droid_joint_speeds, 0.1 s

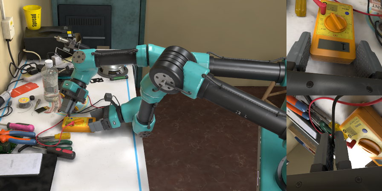R joints -9 87 16 24 65 31, 885 15 824, 17 69 -70, -46 -58 -68, 7. L joints -13 73 94 -142 68 -27, 781 -7 780, 90 29 -32, 30 -95 0, 69. Camera 305 1140 1636, 21 -84 -51, -96 -27 5

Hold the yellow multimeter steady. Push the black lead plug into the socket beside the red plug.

[-0.01, -0.05, 0.23, 0.03, -0.16, -0.07, 1.00, 0.00, 0.00, 0.00, 0.00, 0.00, 0.00, 0.41]
